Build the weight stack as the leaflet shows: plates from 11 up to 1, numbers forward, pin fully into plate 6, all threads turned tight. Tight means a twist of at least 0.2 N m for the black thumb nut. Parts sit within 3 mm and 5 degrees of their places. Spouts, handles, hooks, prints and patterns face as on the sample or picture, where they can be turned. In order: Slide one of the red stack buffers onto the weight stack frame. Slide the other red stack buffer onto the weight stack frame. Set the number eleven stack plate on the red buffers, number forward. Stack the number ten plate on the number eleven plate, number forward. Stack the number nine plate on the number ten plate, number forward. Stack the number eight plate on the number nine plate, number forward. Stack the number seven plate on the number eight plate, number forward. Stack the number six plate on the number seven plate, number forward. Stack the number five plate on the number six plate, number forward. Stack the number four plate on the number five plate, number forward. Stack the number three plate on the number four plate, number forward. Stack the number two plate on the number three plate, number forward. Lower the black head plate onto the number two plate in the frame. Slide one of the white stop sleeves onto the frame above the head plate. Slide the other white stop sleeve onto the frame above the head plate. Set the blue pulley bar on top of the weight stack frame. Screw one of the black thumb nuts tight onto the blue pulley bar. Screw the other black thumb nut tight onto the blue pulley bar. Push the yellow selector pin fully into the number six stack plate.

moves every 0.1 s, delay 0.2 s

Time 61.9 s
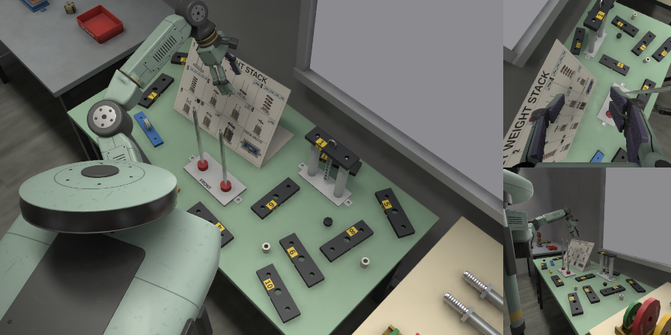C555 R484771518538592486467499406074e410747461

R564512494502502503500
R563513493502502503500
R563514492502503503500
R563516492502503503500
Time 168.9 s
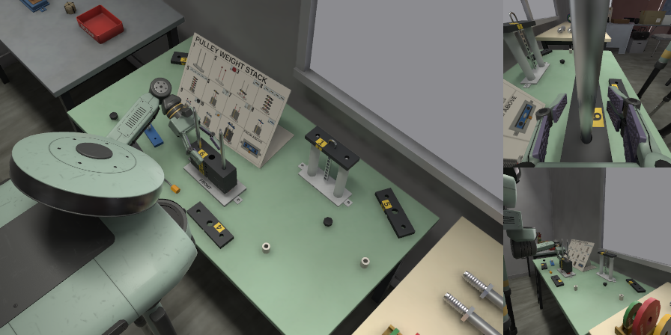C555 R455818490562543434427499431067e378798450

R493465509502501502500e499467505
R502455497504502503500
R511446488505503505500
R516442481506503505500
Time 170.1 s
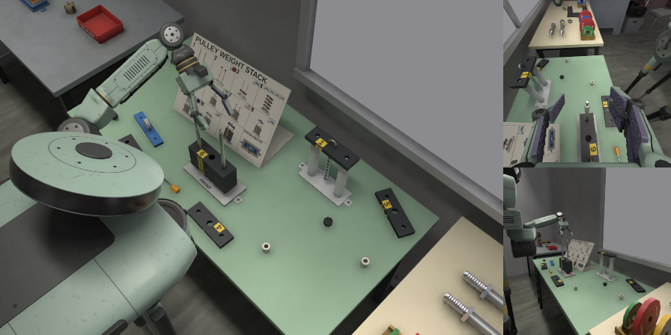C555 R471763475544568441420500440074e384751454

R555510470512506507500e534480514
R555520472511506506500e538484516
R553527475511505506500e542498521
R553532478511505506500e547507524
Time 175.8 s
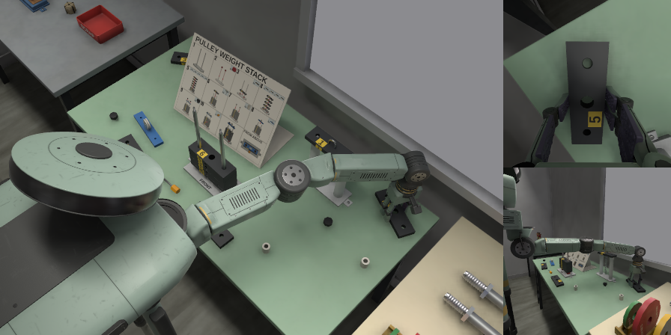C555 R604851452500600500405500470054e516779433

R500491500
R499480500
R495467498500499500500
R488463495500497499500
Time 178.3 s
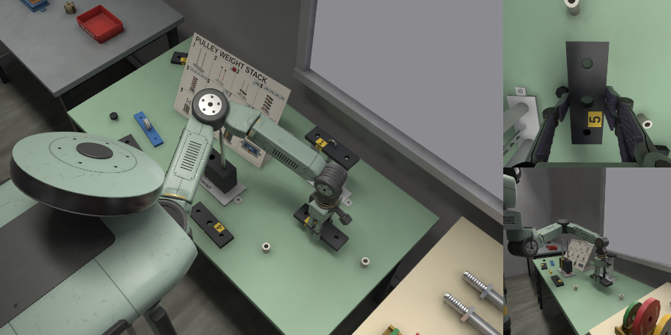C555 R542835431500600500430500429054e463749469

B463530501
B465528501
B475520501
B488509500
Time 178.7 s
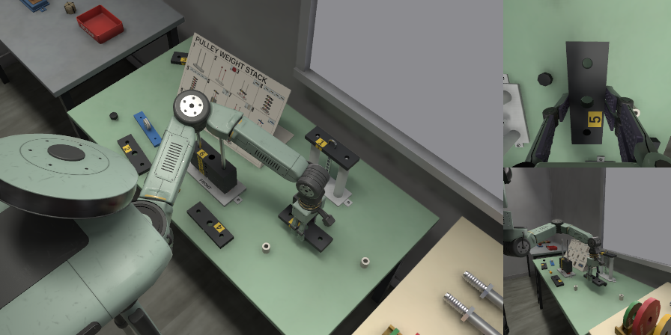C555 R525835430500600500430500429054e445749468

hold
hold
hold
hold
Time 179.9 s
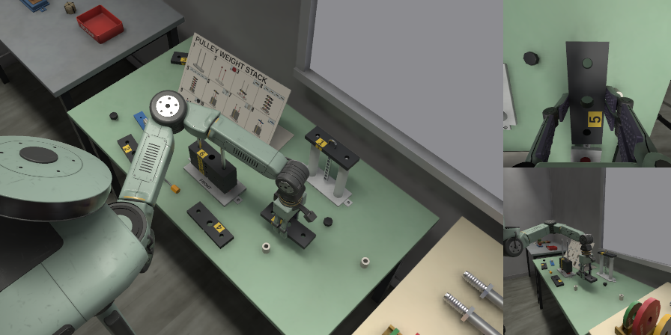C555 R515831431500600500436500423054e435751469

R458514522500476500500
R462515519500480501500
R472519514500486501500
R482523508500492501500
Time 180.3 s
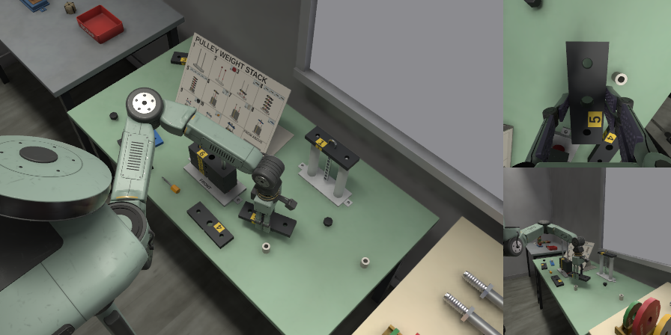C555 R499838440500600500465500406054e418750471

R493523504500497500500
R498521501
R500514500
R500506499
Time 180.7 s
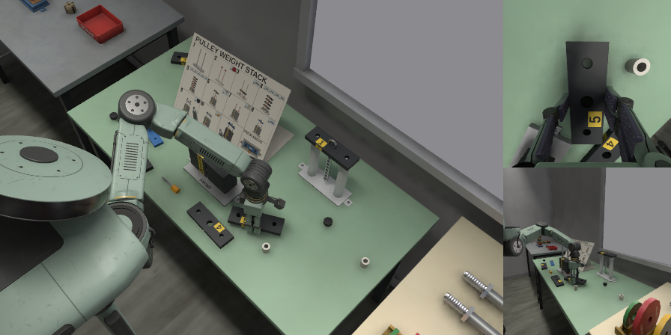C555 R494850442500600500472500404054e415755473

R500500500
hold
hold
R499502500500500500516
hold
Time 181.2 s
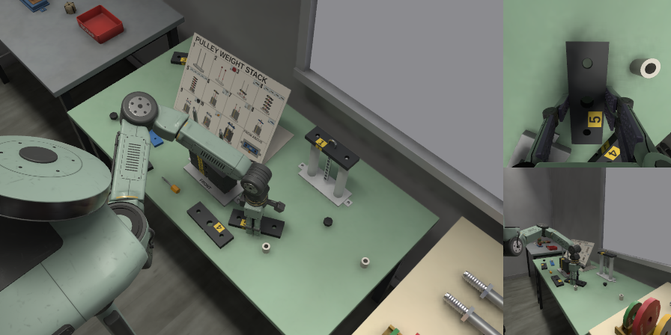C555 R494851442500600500472500404054e416756473

hold
hold
hold
hold
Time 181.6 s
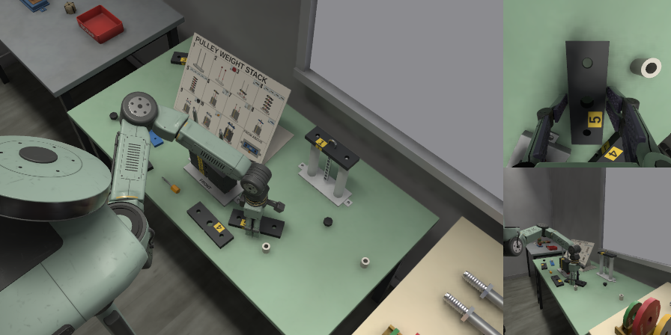C555 R494851442500600500472500404071e416756473

R500499500499500497500
R500497500498500493500
R498495500496501486500
R497493501494501479500
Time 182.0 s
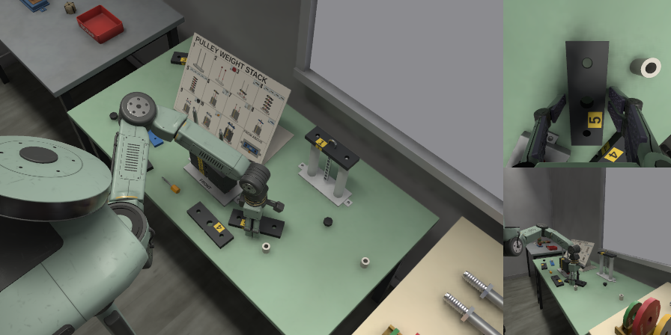C555 R494851442504600499472500404071e412757473

R497493501491500474500
R497494501488499472500
R498496501486499472500
R498498501486499471500
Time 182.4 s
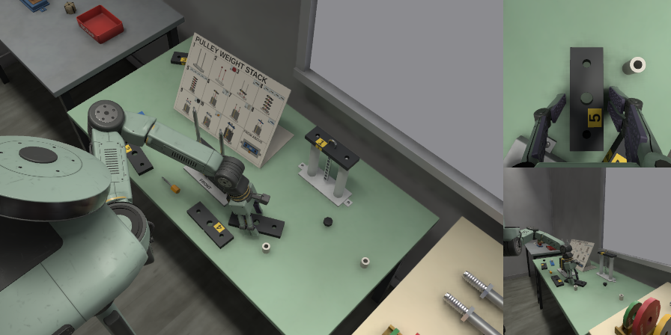C555 R493848443537592487471498404071e385767469

R498500501488499471500
R498501501492498471500
R498503501494498474500
R499503500497499478500
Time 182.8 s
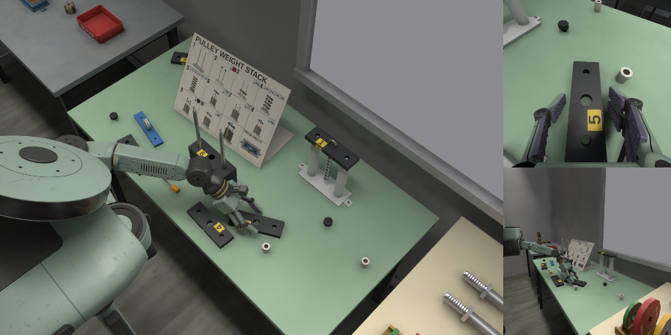C555 R492848443571565474471494404071e359791454

R500502500499500483500
R500501500500500489500
R500501500500500494500
hold
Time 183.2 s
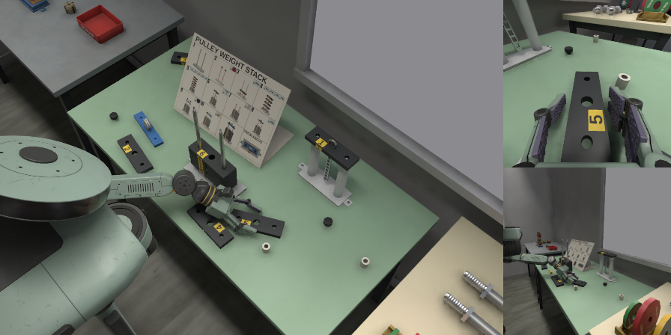C555 R491849443586545474472498404071e352811438

R500500499500500499460
R500501499500500500460
R500501500500500500460
R500501501500500500460
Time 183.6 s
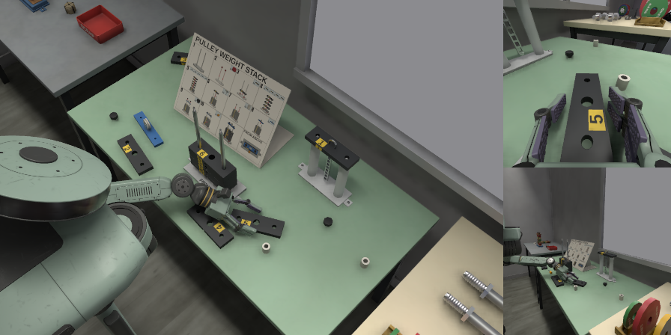C555 R491848443587542474472499404066e351813436

R501501502500500500460
R501501500500500500460
R501501500501500500490
R501501500501500500490
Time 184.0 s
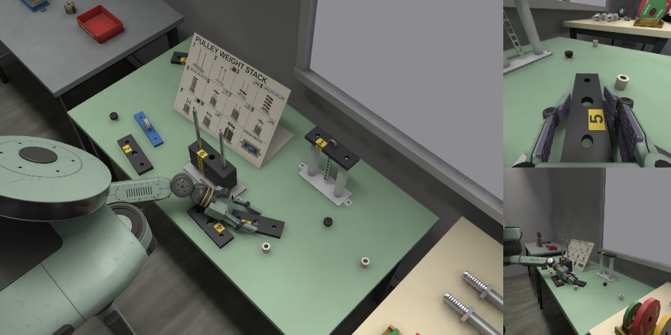C555 R491848443587542473471498404054e351813436

R501501501500500500490
hold
hold
hold
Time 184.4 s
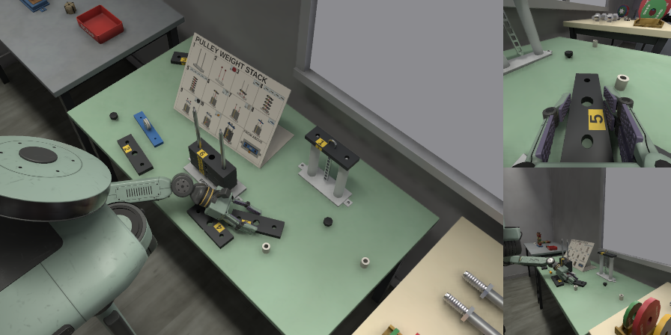C555 R491848443587542473471498404054e351813436

R501491500
R500480500
R498465497501502500500
R494454494500505499500
R489447488500510499500
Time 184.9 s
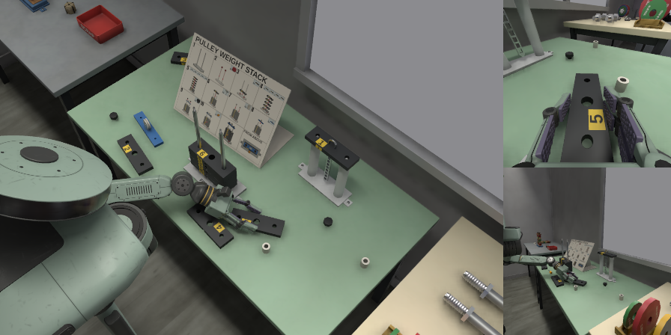C555 R491844443586543473471498404054e350808438

R484442483500514499500
R481441480500517499500
R478441482499518498500
R475441490499517498500
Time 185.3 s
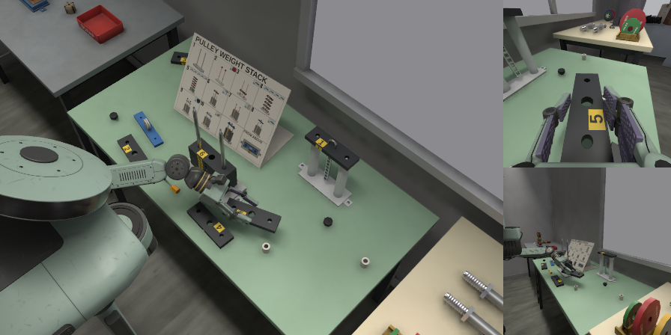C555 R486822437580544460456499410054e349800441

R473443501499515498500
R471444514499511498500
R471449524499507498500
R470453535
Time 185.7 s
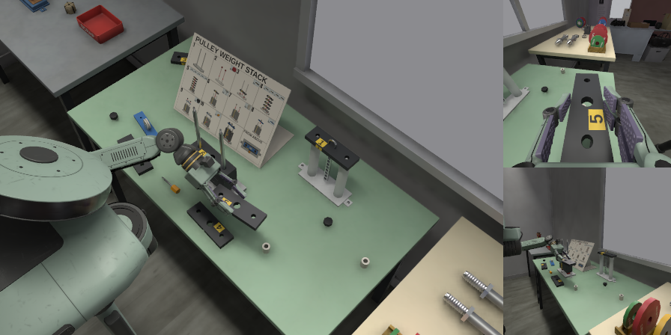C555 R475799435569544442436498423054e350795444

R471458541
R473461546
R475462549e505480509
R480465552499500499500e510476514
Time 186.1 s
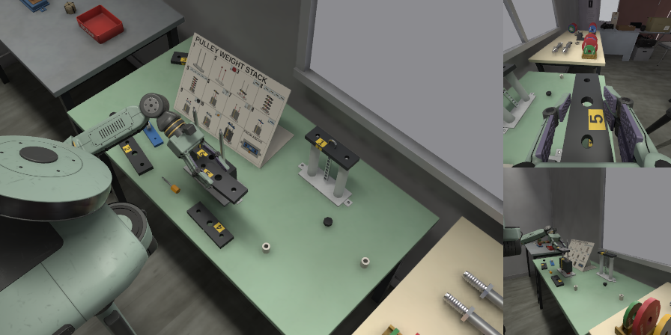C555 R463781449566543439433499426054e350788446

R484466555499501499500
R492471554499502499500
R498475553500503499500
R502486545500504499500
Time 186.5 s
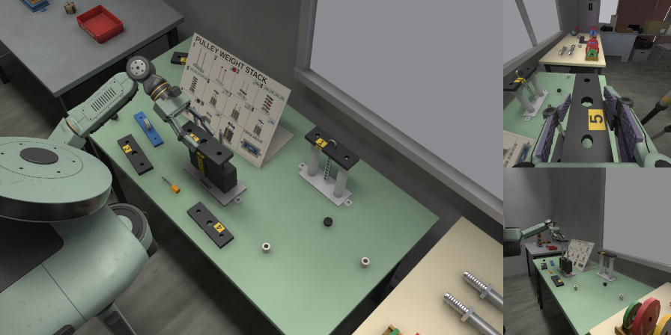C555 R455768470565543437431498427054e357778454

R504497534499503499500
R503505521499502499500
R501508511
R499506504e499502499
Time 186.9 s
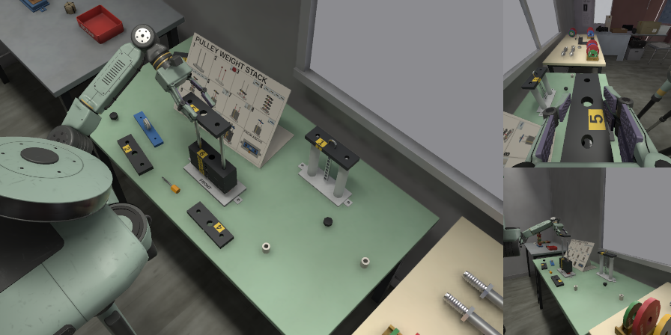C555 R456764487561543434427498431054e369775462

Re497500498
hold
hold
hold
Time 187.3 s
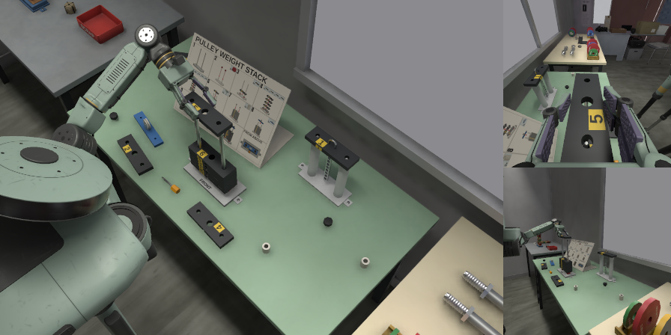C555 R456767488562543434427498431054e369775462

R500497500499500499500
R501500499
R502506498
R502511498
R501512499
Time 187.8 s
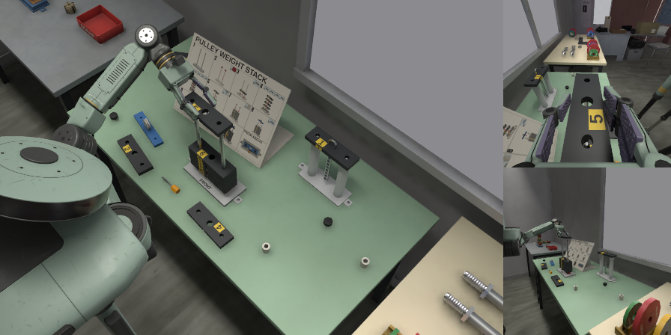C555 R457768488562542434427498431054e369776462

R499512500
R499513500
R499517500
R499524500e496514496
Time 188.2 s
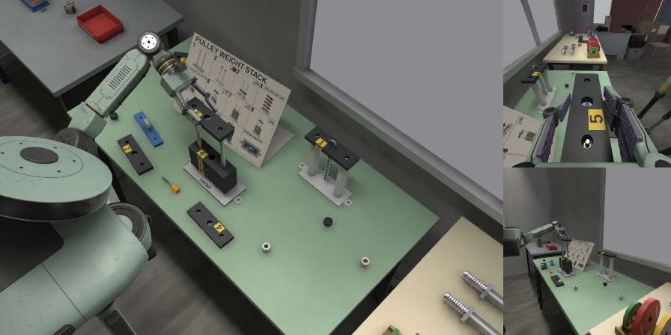C555 R457774488562542434427498431054e368780461

R499532500e495516495
R499541500e496521495
R500546500e497525494
R500545500
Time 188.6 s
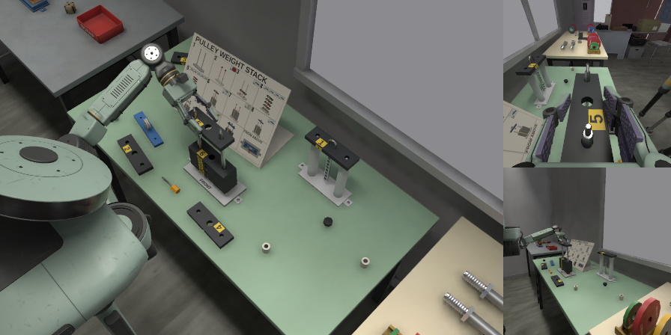C555 R457788488562542434427498431054e366787460

R499543500
R499542500
R499533500
R499523500
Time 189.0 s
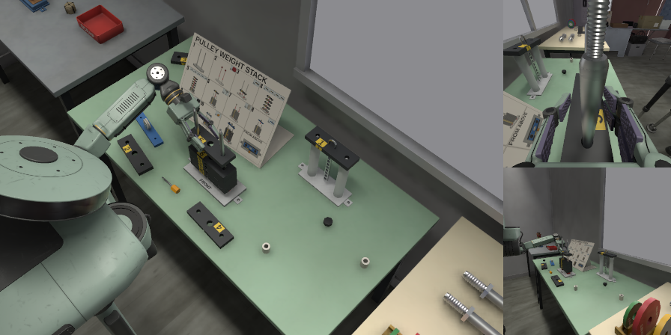C555 R457808488562542433427498431054e366798457

R499514500
R500509500
R500504500
R499501500
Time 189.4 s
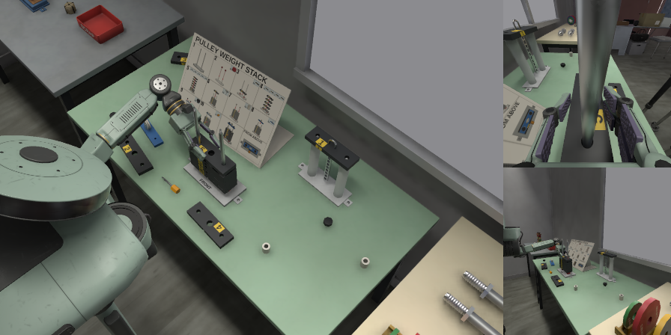C555 R457816488562542434427498431054e367802456

hold
hold
R500501499500500500513
hold
hold
